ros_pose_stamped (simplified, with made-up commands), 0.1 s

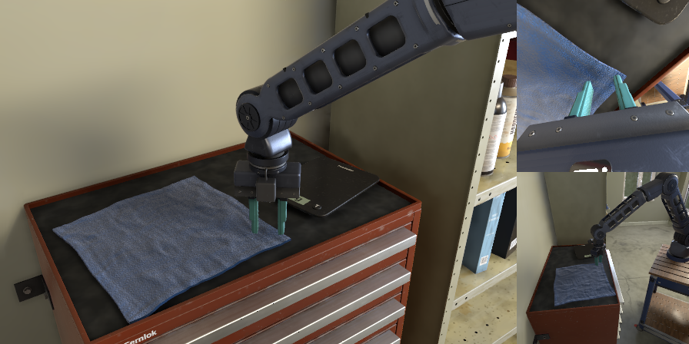R 612 548 991, 0 0 -100, -4 -100 0, 36. Camera -139 513 1496, 88 6 -46, 6 -100 -2
pose: {position: {x: 0.6125, y: 0.5483, z: 0.9912}, orientation: {x: -1.000, y: 0.022, z: 0.000, w: 0.002}}
gripper: {position: 0.0360}

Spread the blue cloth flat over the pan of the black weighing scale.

pose: {position: {x: 0.6118, y: 0.5477, z: 0.9719}, orientation: {x: -1.000, y: 0.022, z: 0.000, w: 0.003}}
